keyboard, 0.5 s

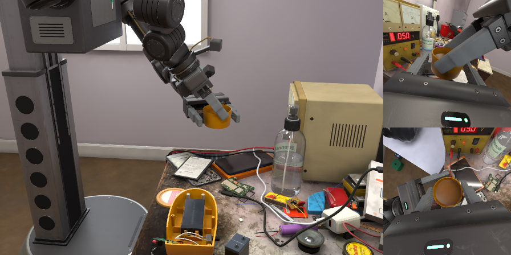R 65 285 823, 60 80 8, 14 0 -99, 66. L 62 309 817, 28 5 -96, -96 0 -28, 84. Camera 412, 0 38 93, 100 0 0

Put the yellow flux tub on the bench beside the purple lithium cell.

R> s3 x10 L> a6 r2 w21 z6
